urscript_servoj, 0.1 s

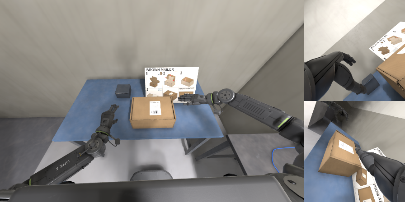R joints 43 69 -62 99 111 -40 -55, 488 -257 193, 10 18 -98, 47 86 20, 25, tips 46 87 62, 22 122 80, 3 129 86, -15 121 82, -34 104 70. L joints -10 53 -37 128 -61 -43 97, 444 190 212, 76 -12 -64, -63 9 -77, 70, tips 12 2 105, 20 -80 105, 5 -81 105, -8 -34 55, -18 -33 50. Torso joints 850. Base. Head -2 51. Camera 128 -3 714, 62 -2 -78, -4 -100 0
servoj([0.7575, 1.1999, -1.0741, 1.7327, 1.9337, -0.7006, -0.9560]) # right
rq_move(175) # right
set_thumb([0.046, 0.087, 0.062]) # right
set_index([0.022, 0.122, 0.080]) # right
set_middle([0.003, 0.129, 0.086]) # right
set_ring([-0.015, 0.121, 0.082]) # right
set_little([-0.034, 0.104, 0.070]) # right
servoj([-0.1766, 0.9271, -0.6373, 2.2327, -1.0666, -0.7425, 1.6959]) # left
rq_move(34) # left
set_thumb([0.012, 0.002, 0.105]) # left
set_index([0.020, -0.080, 0.105]) # left
set_middle([0.005, -0.081, 0.105]) # left
set_ring([-0.008, -0.034, 0.055]) # left
set_little([-0.018, -0.033, 0.050]) # left
set_torso([0.850])
set_base([0.000, 0.000, 0.0000])
set_head([-0.0363, 0.8948])

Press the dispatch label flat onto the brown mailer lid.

halt
